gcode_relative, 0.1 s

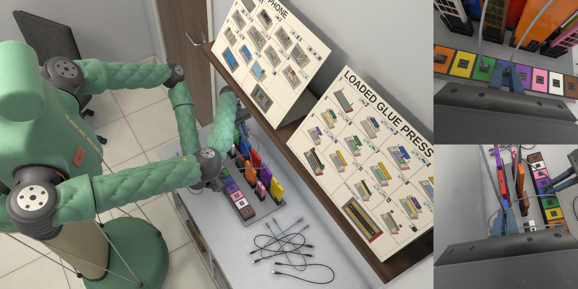R 758 259 184, 30 -65 -70, -91 -42 0, 6. L 654 104 62, 65 30 -69, 42 -91 0, 15. Base. Camera 578 -699 1625, 3 54 -84, 100 -9 -3

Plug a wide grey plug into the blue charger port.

T1 G91 G1 X-0.5 Y-0.1 Z0.4 A0.0 B0.0 C0.0 S0.0
T2 G91 G1 X-0.2 Y0.2 Z0.6 A0.0 B0.0 C0.0 S0.0
